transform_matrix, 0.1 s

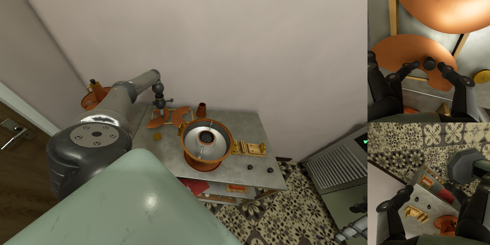R 507 -336 216, 0 0 -100, -99 16 0, 66, tips 0 -42 145, 23 103 129, 0 41 147, -23 102 130. L 497 640 52, -2 0 -100, -58 -82 1, 36, tips 0 28 145, 23 -102 129, 0 -26 146, -23 -103 129. Base. Head 43 49. Camera 112 54 729, 48 45 -75, 68 -73 0
right matrix: -0.161 -0.987 0.004 0.507 -0.987 0.161 0.003 -0.336 -0.004 -0.003 -1.000 0.216; gripper: 0.066; thumb: 0.000 -0.042 0.145; index: 0.023 0.103 0.129; middle: 0.000 0.041 0.147; ring: -0.023 0.102 0.130
left matrix: 0.818 -0.575 -0.015 0.497 -0.575 -0.818 0.005 0.640 -0.015 0.005 -1.000 0.052; gripper: 0.036; thumb: 0.000 0.028 0.145; index: 0.023 -0.102 0.129; middle: 0.000 -0.026 0.146; ring: -0.023 -0.103 0.129
base: 0.000 0.000 0.000
head: 0.746 0.850

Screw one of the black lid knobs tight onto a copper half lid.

right matrix: -0.161 -0.987 0.003 0.507 -0.987 0.161 0.004 -0.336 -0.005 -0.003 -1.000 0.216; gripper: 0.067; thumb: 0.000 -0.043 0.145; index: 0.023 0.102 0.129; middle: 0.000 0.043 0.147
left matrix: 0.848 -0.530 -0.015 0.498 -0.530 -0.848 0.004 0.640 -0.015 0.004 -1.000 0.051; thumb: 0.000 0.027 0.144
